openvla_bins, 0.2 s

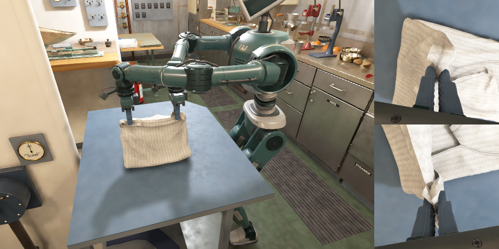R -44 -36 997, 1 85 52, -28 -50 82, 6. L -236 -16 943, -1 85 53, -27 -51 81, 7. Base. Camera 1490, 0 -85 -52

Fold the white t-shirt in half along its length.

128 128 128 128 128 128 15 128 128 128 128 128 128 16 134 101 128
